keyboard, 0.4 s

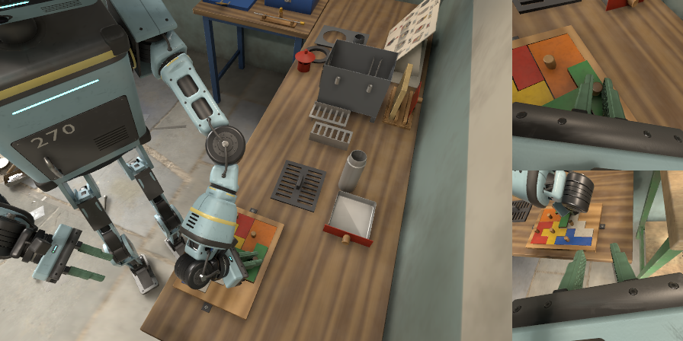R -349 725 261, 80 59 -10, -13 0 -99, 37. L 0 892 345, 72 59 37, 45 0 -89, 14. Base. Camera 940, 0 80 59, 100 0 0

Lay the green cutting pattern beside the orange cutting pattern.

L> f7 x14
